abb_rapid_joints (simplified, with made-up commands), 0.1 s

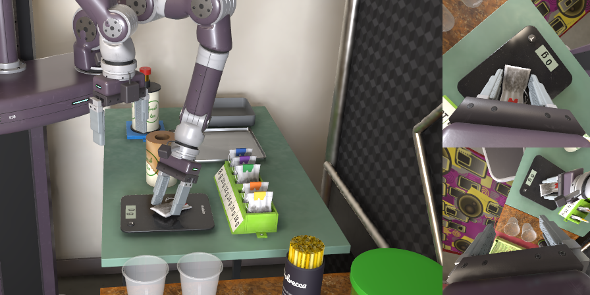R joints -37 13 26 98 1 43 37, 344 49 281, 0 0 -100, 0 100 0, 94. L joints 19 61 12 121 105 24 -33, 317 195 40, 4 -42 -91, -100 -8 -1, 55. Torso joints 757. Base. Camera 1303 -617 793, -64 64 -42, 69 72 5
T_ROB_R: MoveAbsJ [-37.4,12.7,26.4,98.4,0.9,42.6,36.8], v10, fine, tool0;
T_ROB_R: g_MoveTo 94.0;
T_ROB_L: MoveAbsJ [19.3,60.6,11.8,121.0,105.4,24.3,-32.8], v10, fine, tool0;
T_ROB_L: g_MoveTo 55.3;
Set_torso [757.3];
Set_base [0.0,0.0,0.0];

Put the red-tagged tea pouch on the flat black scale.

T_ROB_R: MoveAbsJ [-37.4,12.6,26.4,98.4,0.9,42.6,36.7], v10, fine, tool0;
T_ROB_L: MoveAbsJ [19.3,60.8,12.1,120.7,105.9,24.4,-33.4], v20, fine, tool0;
T_ROB_L: g_MoveTo 77.7;
Set_base [0.1,0.2,0.0];
